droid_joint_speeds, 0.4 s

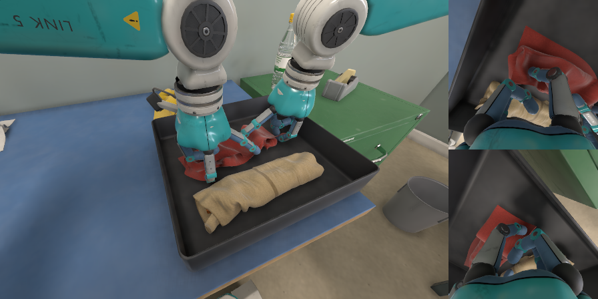R joints 51 66 -73 121 59 -72 -106, 380 -282 23, 15 0 -99, -99 7 -15, 0, tips 0 -1 118, -18 0 79, 0 10 123, -102 0 103. L joints 76 1 -82 76 -109 81 82, 355 -97 26, 3 0 -100, 99 -17 3, 28, tips 0 20 123, -17 0 79, 0 -21 123, -98 0 106. Torso joints 465. Base. Head -26 43. Camera 151 -36 264, 66 -32 -68, -43 -90 0

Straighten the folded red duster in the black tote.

[0.00, 0.00, 0.00, 0.00, 0.00, 0.00, 0.00, 1.00, 0.000, 0.000, 0.000, 0.000, 0.000, 0.000, 0.000, 0.000, 0.000, 0.000, 0.000, 0.000, 0.00, 0.00, 0.00, -0.04, 0.00, -0.01, -0.04, 0.78, 0.000, 0.000, 0.000, 0.000, 0.000, 0.000, 0.000, 0.000, 0.000, 0.000, 0.000, 0.000, 0.000, 0.000, 0.000, 0.000, 0.00, 0.00]
